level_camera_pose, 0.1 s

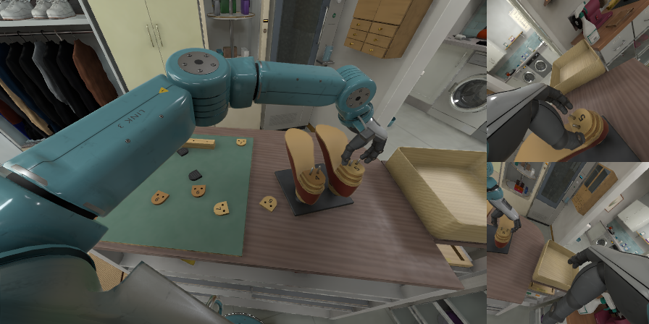R 500 108 71, 0 100 0, 45 0 89, 96, tips 15 -12 123, 21 106 124, 4 106 125. L 309 334 350, 0 100 -1, -97 -1 -24, 50, tips 16 -14 124, 24 -79 125, 7 -79 125. Base. Head 27 45. Camera 511, 0 70 71, 100 0 0
R625527268500600500545500589096t500500500i500500500m500500500 L577584338500600499403499476050t500500500i500500500m500500500 B500500500 E500500

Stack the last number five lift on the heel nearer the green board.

L571574337500600499404499471056t500503500i500496500m500496500 E499500
